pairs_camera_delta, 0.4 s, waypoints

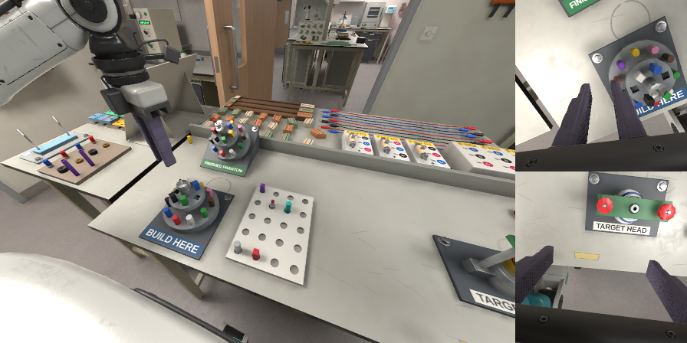R 399 97 157, 0 73 68, 93 25 -27, 128. L -218 -33 405, 0 74 67, 81 40 -44, 27. Base. Head 21 43. Camera 381, 0 -73 -68

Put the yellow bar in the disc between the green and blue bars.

R: position x=+0 y=+0 z=+0 | L: position x=-23 y=-71 z=+125 rotation rx=+0.6 ry=-10.5 rz=-9.8 | base forward=+0 left=+0 turn_left=+0.0
